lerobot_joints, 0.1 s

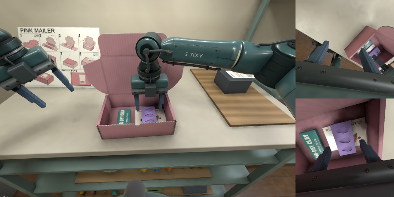R joints 100 21 -91 94 -81 92 -106, 448 -40 932, 1 0 -100, -1 -100 0, 70. L joints 93 60 -65 110 -76 99 -97, 424 234 1020, 13 -25 -96, 47 -84 28, 75. Torso joints 298. Base. Camera 115 -7 1237, 78 -7 -63, -8 -100 0
{"right_j1.pos": 100.2, "right_j2.pos": 21.0, "right_j3.pos": -90.7, "right_j4.pos": 94.2, "right_j5.pos": -80.6, "right_j6.pos": 92.2, "right_j7.pos": -106.3, "right_grip.pos": 64, "left_j1.pos": 92.8, "left_j2.pos": 60.4, "left_j3.pos": -65.2, "left_j4.pos": 110.3, "left_j5.pos": -75.5, "left_j6.pos": 98.8, "left_j7.pos": -97.4, "left_grip.pos": 68, "t1.pos": 297.7, "forward.pos": 0.0, "left.pos": 0.0, "turn_left.pos": 0.0}

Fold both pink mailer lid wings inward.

{"right_j1.pos": 103.9, "right_j2.pos": 24.4, "right_j3.pos": -86.7, "right_j4.pos": 95.5, "right_j5.pos": -76.8, "right_j6.pos": 95.5, "right_j7.pos": -107.3, "right_grip.pos": 64, "left_j1.pos": 92.8, "left_j2.pos": 59.0, "left_j3.pos": -64.4, "left_j4.pos": 108.5, "left_j5.pos": -76.0, "left_j6.pos": 98.0, "left_j7.pos": -102.5, "left_grip.pos": 68, "t1.pos": 297.7, "forward.pos": 0.0, "left.pos": -0.2, "turn_left.pos": 0.0}
